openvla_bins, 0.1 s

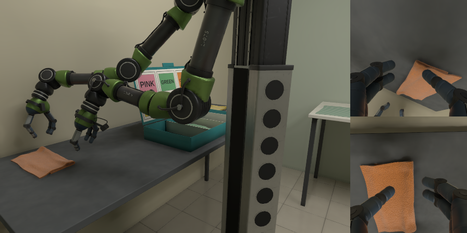R -573 69 1018, 2 97 24, 57 -21 80, 44, tips 0 -31 145, 12 30 146, -12 30 147. L -347 99 893, -29 79 54, -35 43 -83, 44, tips 0 31 145, 12 -30 146, -12 -30 146. Base. Camera 399, 0 -97 -23

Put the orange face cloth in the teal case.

128 128 128 128 128 128 90 128 128 128 128 128 128 128 128 128 119 128 130 118 136 126 89 128 128 128 128 128 128 128 128 128 128 128 128
